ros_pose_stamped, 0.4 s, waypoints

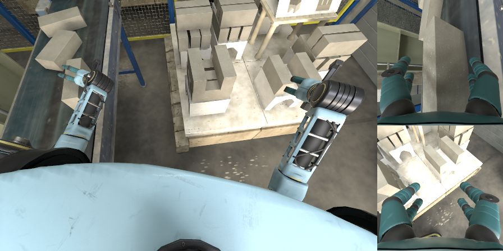R 518 -312 513, 68 -21 -70, -30 -96 0, 73, tips 18 -45 131, 19 45 131, -19 45 131, -19 -45 131. L 470 573 416, 31 83 -46, 18 -53 -83, 110, tips 18 63 131, 19 -63 131, -19 -63 131, -19 67 130. Base. Head 12 66. Camera 111 13 958, 40 8 -91, 20 -98 0
right_pose: {position: {x: 0.5181, y: -0.3120, z: 0.5133}, orientation: {x: 0.912, y: -0.137, z: 0.381, w: 0.059}}
right_gripper: {position: 0.0734}
right_thumb: {thumb_x: 0.0181, thumb_y: -0.0448, thumb_z: 0.1309}
right_index: {index_x: 0.0186, index_y: 0.0448, index_z: 0.1313}
right_middle: {middle_x: -0.0186, middle_y: 0.0449, middle_z: 0.1313}
right_ring: {ring_x: -0.0186, ring_y: -0.0448, ring_z: 0.1313}
left_pose: {position: {x: 0.4702, y: 0.5734, z: 0.4163}, orientation: {x: -0.855, y: -0.002, z: -0.183, w: 0.485}}
left_gripper: {position: 0.1097}
left_thumb: {thumb_x: 0.0183, thumb_y: 0.0629, thumb_z: 0.1312}
left_index: {index_x: 0.0186, index_y: -0.0630, index_z: 0.1315}
left_middle: {middle_x: -0.0186, middle_y: -0.0635, middle_z: 0.1315}
left_ring: {ring_x: -0.0186, ring_y: 0.0667, ring_z: 0.1303}
base: {forward: 0.0000, left: 0.0000, turn_left: 0.000}
head: {pan: 0.202, tilt: 1.151}

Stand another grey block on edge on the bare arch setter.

right_pose: {position: {x: 0.5182, y: -0.3117, z: 0.5134}, orientation: {x: 0.914, y: -0.135, z: 0.379, w: 0.058}}
right_gripper: {position: 0.0736}
right_thumb: {thumb_x: 0.0182, thumb_y: -0.0451, thumb_z: 0.1309}
right_index: {index_x: 0.0186, index_y: 0.0456, index_z: 0.1313}
right_middle: {middle_x: -0.0186, middle_y: 0.0458, middle_z: 0.1312}
right_ring: {ring_x: -0.0186, ring_y: -0.0450, ring_z: 0.1313}
left_pose: {position: {x: 0.4666, y: 0.5813, z: 0.4313}, orientation: {x: -0.901, y: -0.040, z: -0.171, w: 0.398}}
left_gripper: {position: 0.1094}
left_index: {index_x: 0.0186, index_y: -0.0627, index_z: 0.1315}
left_middle: {middle_x: -0.0186, middle_y: -0.0627, middle_z: 0.1312}
left_ring: {ring_x: -0.0186, ring_y: 0.0636, ring_z: 0.1307}
base: {forward: 0.0000, left: 0.0001, turn_left: -0.001}
head: {pan: 0.197, tilt: 1.140}
